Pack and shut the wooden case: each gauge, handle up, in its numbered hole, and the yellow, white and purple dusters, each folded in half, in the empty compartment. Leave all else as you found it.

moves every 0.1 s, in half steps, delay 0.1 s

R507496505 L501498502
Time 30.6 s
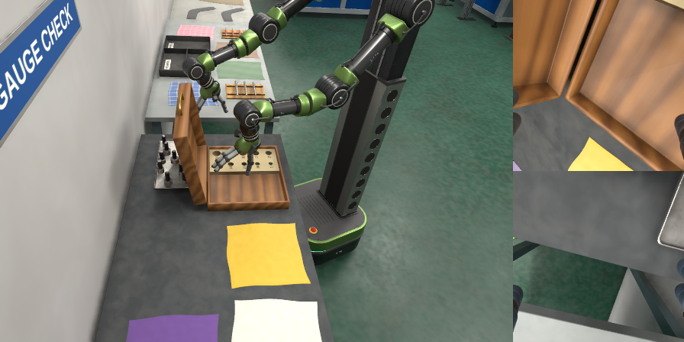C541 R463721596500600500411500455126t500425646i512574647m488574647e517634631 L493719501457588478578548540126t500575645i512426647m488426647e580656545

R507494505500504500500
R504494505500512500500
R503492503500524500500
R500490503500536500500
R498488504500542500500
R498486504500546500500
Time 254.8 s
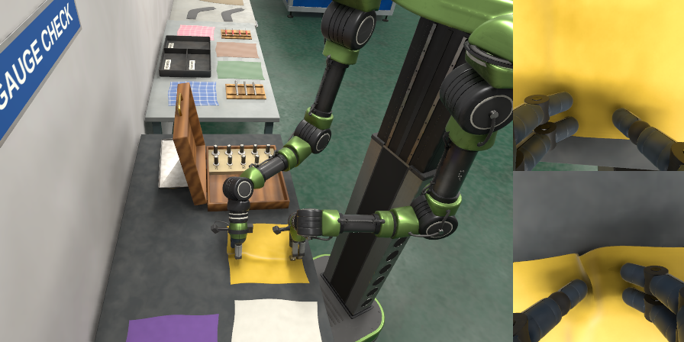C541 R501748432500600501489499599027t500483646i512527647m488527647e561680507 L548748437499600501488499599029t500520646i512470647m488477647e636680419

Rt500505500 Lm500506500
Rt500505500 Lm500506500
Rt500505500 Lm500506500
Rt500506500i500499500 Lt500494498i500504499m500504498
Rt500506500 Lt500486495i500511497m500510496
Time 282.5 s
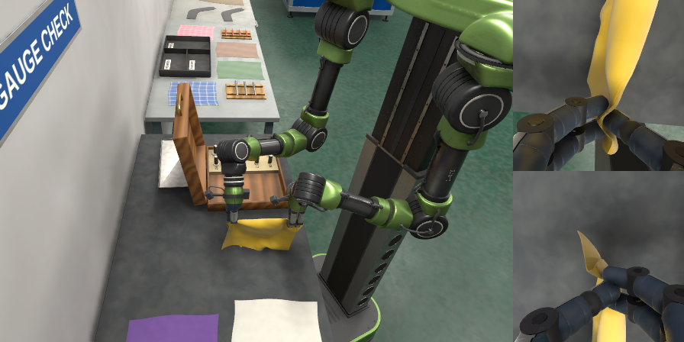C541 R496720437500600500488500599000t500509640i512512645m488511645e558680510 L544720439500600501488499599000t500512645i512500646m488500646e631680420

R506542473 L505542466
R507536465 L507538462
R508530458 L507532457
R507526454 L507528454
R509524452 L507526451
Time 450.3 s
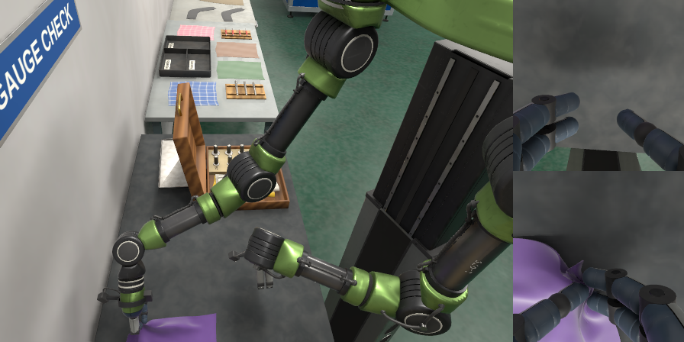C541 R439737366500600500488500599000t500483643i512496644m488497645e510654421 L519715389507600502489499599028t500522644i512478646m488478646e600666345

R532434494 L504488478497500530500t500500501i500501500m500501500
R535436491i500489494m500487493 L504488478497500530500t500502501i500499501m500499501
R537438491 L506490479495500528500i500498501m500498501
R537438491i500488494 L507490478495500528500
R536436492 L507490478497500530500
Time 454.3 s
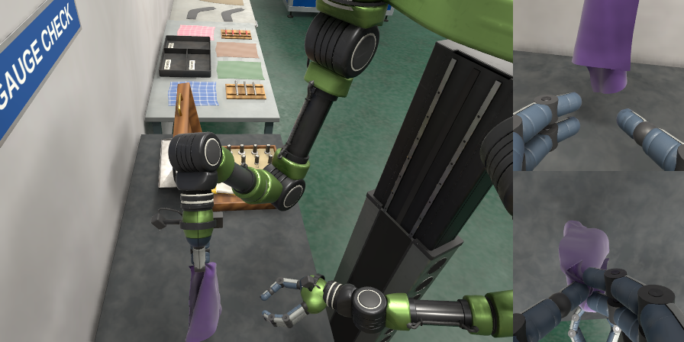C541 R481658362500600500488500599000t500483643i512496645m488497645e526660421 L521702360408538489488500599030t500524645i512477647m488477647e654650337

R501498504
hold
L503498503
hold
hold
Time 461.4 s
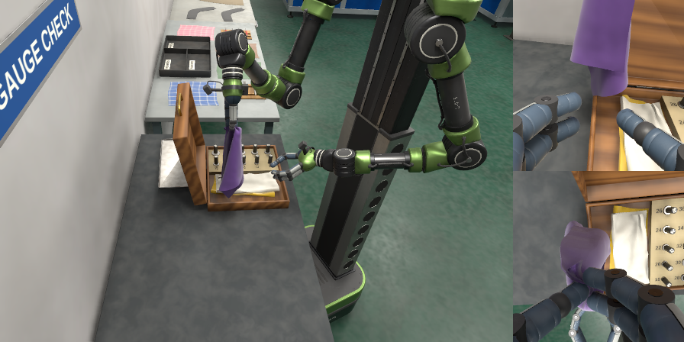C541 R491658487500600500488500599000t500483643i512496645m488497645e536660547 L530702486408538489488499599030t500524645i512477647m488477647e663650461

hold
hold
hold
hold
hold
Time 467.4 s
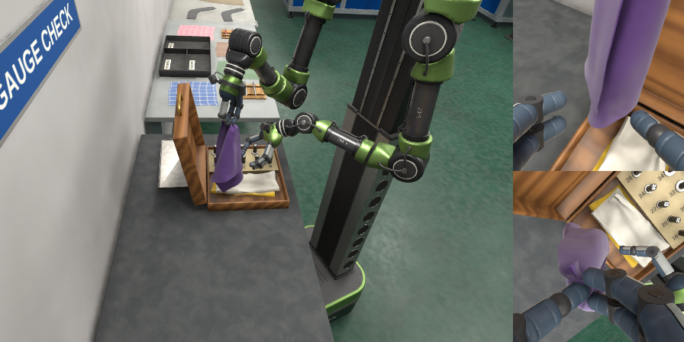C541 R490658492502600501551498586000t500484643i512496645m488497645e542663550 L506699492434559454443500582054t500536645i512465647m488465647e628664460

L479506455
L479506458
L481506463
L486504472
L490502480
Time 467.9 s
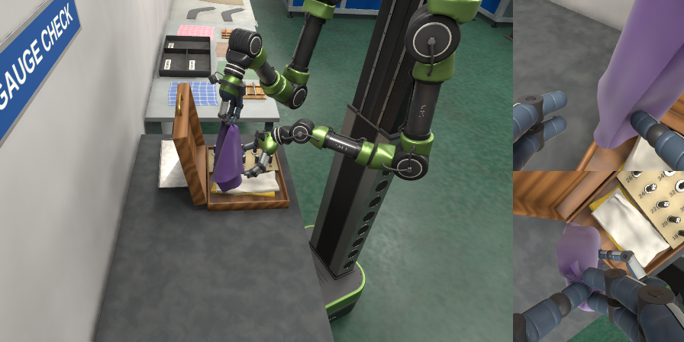C541 R490658492502600501551498586000t500484643i512496645m488497645e542663550 L502701483434559454443500582054t500536645i512465647m488465647e629664463

hold
L499500496
hold
hold
hold
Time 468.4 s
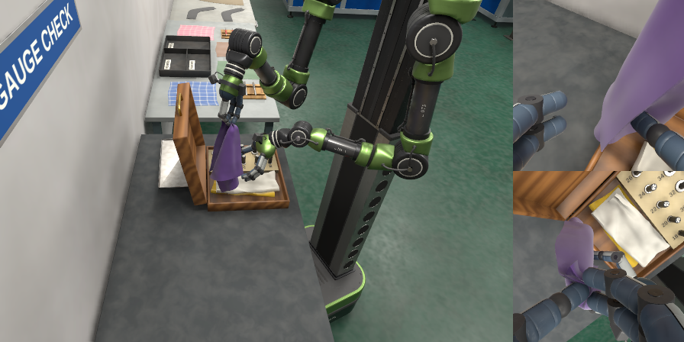C541 R490658492502600501551498586000t500484643i512496645m488497645e542663550 L500701480434559454443500582054t500536645i512465647m488465647e629664463

hold
hold
hold
hold
hold
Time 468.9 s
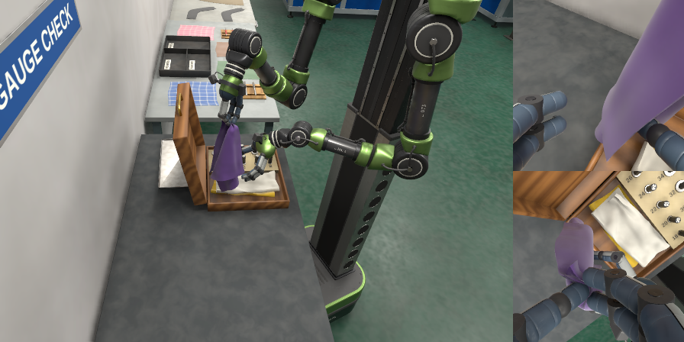C541 R490658492502600501551498586000t500484643i512496645m488497645e542663550 L500701480434559454443500582054t500536645i512465647m488465647e629664463

hold
hold
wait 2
L499498498t500495500i500505500m500505500
L497498497
L496496495t500495500i500505500m500505500
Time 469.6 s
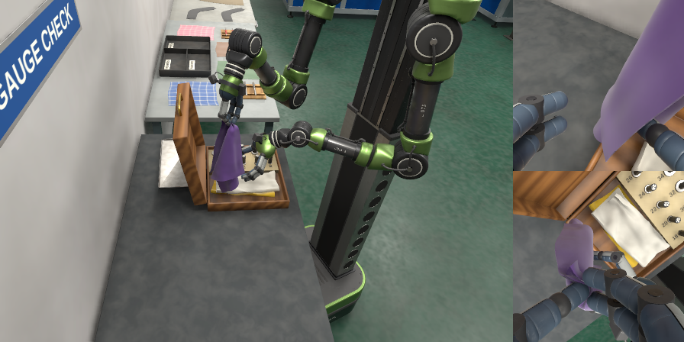C541 R490658492502600501551498586000t500484643i512496645m488497645e542663550 L500701480434559454443500582048t500533645i512468647m488468647e629664464

L496496495t500495500i500505500m500505500
Lt500495500i500505500m500505500
Lt500495500i500505500m500505500
L501498502t500495500i500505500m500505500
Lt500495500i500505500m500505500
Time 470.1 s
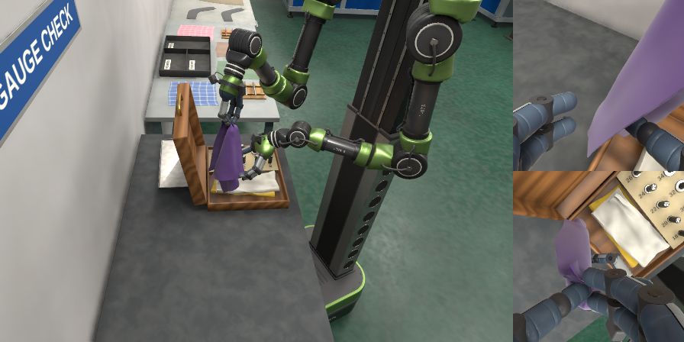C541 R490658492502600501551498586000t500484643i512496645m488497645e542663550 L499701479434559454443500582034t500526645i512475647m488475647e628664464

Lt500495500i500505500m500505500
Lt500495500i500505500m500505500
Lt500495500i500505500m500505500
Lt500495500i500505500m500505500
Lt500495500i500505500m500505500
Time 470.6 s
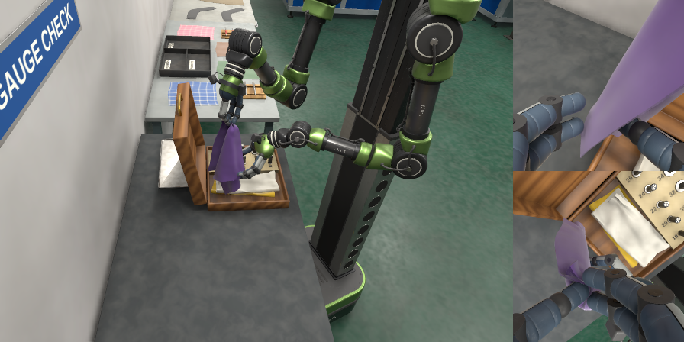C541 R490658492502600501551498586000t500484643i512496645m488497645e542663550 L499701479434559454443500582020t500519645i512482647m488482647e628664464

Lt500495500i500505500m500505500
Lt500495500i500505500m500505500
Lt500495500i500505500m500505500
Lt500495500i500506500m500505500
Lt500495500i500506500m500506500
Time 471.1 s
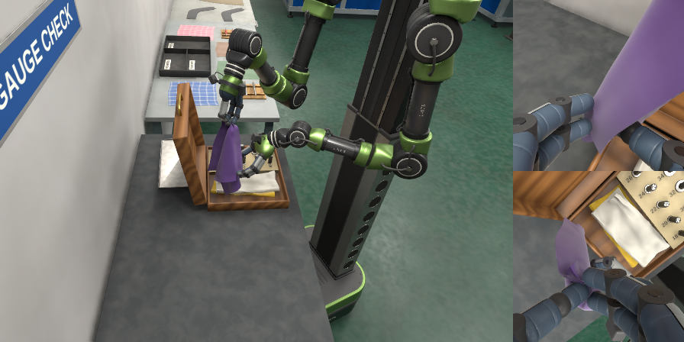C541 R490658492502600501551498586000t500484643i512496645m488497645e542663550 L499701479434559454443500582005t500511645i512489647m488489647e628664464

Lt500495500i500506500m500506500
Lt500495500i500506500m500506500
Lt500495500i500506500m500506500
Lt500494500i500506500m500506500
Lt500496498i500504498m500503498
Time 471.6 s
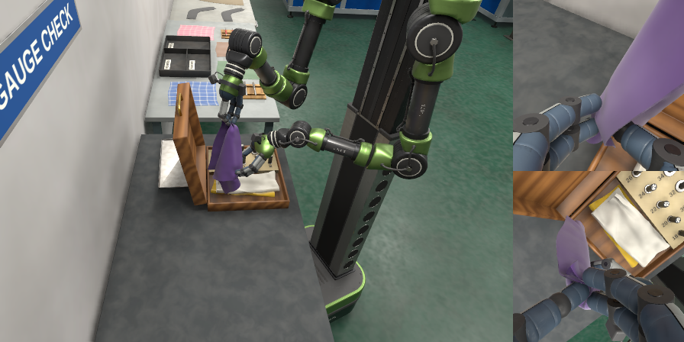C541 R490658492502600501551498586000t500484643i512496645m488497645e542663550 L499701479434559454443500582000t500507647i512494648m488495648e628664464

Lt500487494i500512495m500511495
Lt500479488i500518490m500517491
Lt500476486i500521489m500520490
hold
hold
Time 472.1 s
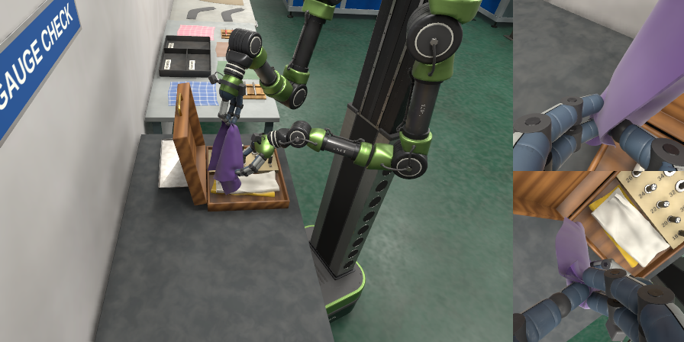C541 R490658492502600501551498586000t500484643i512496645m488497645e542663550 L499701479434559454443500582000t500506646i512496648m488497647e628664464

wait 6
R501500504500498500500 L508498503500500497500
R501500504500494500500 L514496507502502493500
R499500508500490500500 L523492511505506488500
R499498508500486500500 L529490515508508482500
R498498510500484500500 L533488516508508479500
R498498510498482501500 L536486516509508476500
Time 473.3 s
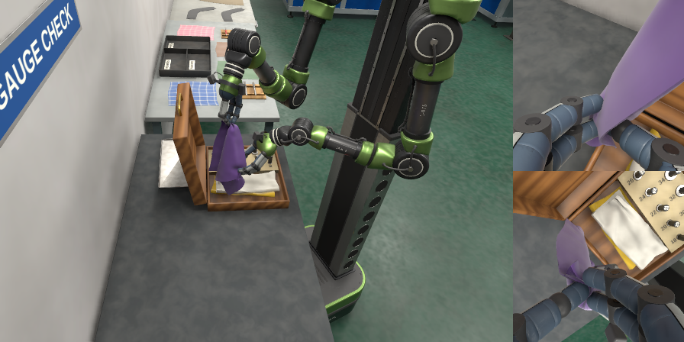C541 R490658493502600501546498589000t500484643i512496645m488497645e542663550 L503700481437566458445502584000t500506646i512496648m488497647e630664464

R498500513498482501500 L536486516509508476500
R498500513500482500500 L534484518509508476500
R498500513500482500500 L533484519510510478500
R496502511500484500500 L533482519510510478500
R496502511500484500500 L533482519509508476500
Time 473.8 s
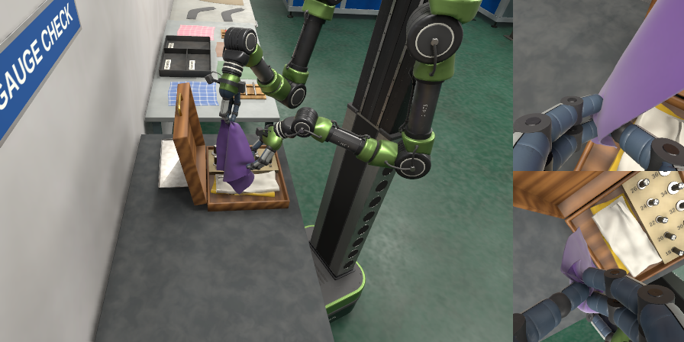C541 R489658496501600501533499594000t500484643i512496645m488497645e541663551 L510697485447578467452505587000t500506646i512496648m488497647e630664464

R498504510500482500500 L531480520509508476500
R499504511500482500500 L528480520509508476500
R498504513498482501500 L528480520509508476500
R499506511497484500500 L526480520509508476500
R498506510497484500500 L526480520509508476500
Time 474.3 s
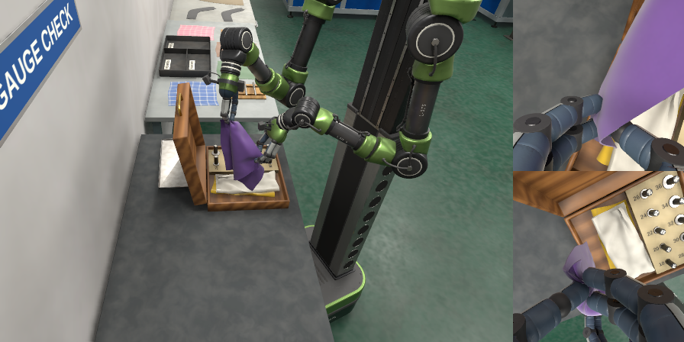C541 R488659498501600501521499598000t500484643i512496645m488497645e541663553 L517693490459588475458507591000t500506646i512496648m488497647e627665465

R496508511500484500500 L526482520509510476500
R496510511500482500500 L524482521508510479500
R499512511500482500500 L524482521510508478500
R499512511500482500500 L523480523509508476500
R499512511500482500500 L520482523509508476500
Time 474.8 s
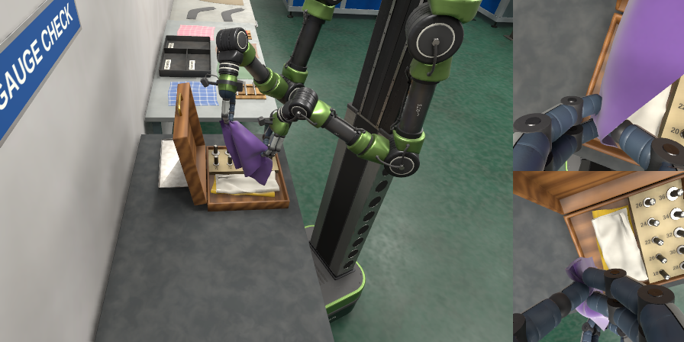C541 R487662500501600500508500600000t500484643i512496645m488497645e541663554 L522689494473595483465506594000t500505646i512496648m488497647e621665467

R496514511500482500500 L520482523509508476500
R496518511498484501500 L517484522509508476500
R498520510498484501500 L517484522509510476500
R498520510498482501500 L514486522509510476500
R498522510500482500500 L514488522510508478500
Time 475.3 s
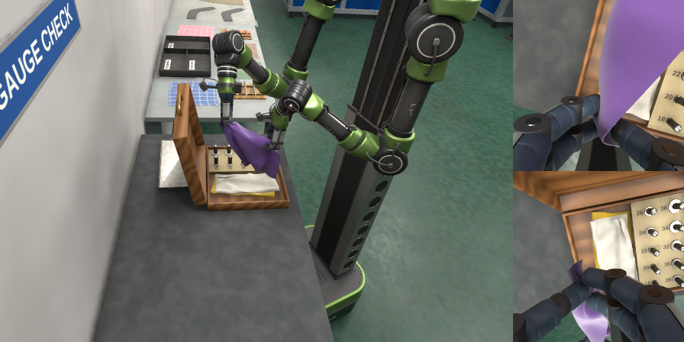C541 R486665502500600500495500600000t500484643i512496645m488496645e542663556 L526686499489599491473506596000t500505646i512496648m488497647e612666469

R499524511500486500500 L513490523510508478500
R499528511 L510490523509508476500
R499530511500496500500 L507492523509510476500
R498532510 L507492523507510478500
R498534510 L507496523508508479500
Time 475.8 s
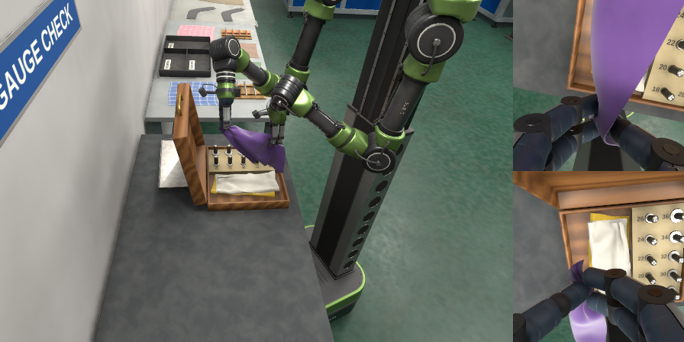C541 R485671504501600500487500599000t500484643i512496645m488496645e544664558 L528684504505600498480503598000t500505645i512496648m488497647e604666471

R498536510 L504498523510508478500
R498534510 L503500521508508479500
R499532508 L500502518507508481500
R499526508 L502502514505506485500
R500520506 L502502511505504490500
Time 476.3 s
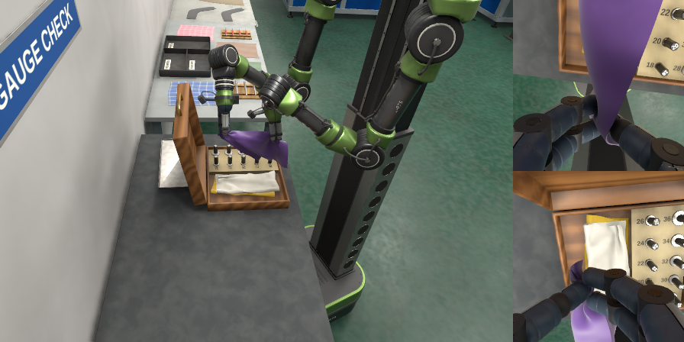C541 R484678506501600500487500599000t500484643i512496645m488496645e547665560 L529684508519598502486500599000t500505645i512496648m488497647e597665473

L502500506503502495500
R503504500
hold
hold
hold
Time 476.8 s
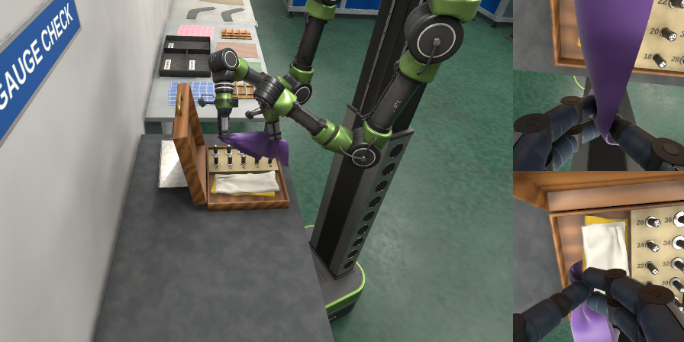C541 R484681507501600500487500599000t500484643i512496645m488496645e548665561 L529684510524597504488499599000t500505645i512496648m488497647e595664473

hold
hold
hold
L504498499
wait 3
R503494497500504500500 L503500495497498503500
R505488496500506500500 L504502489494498508500
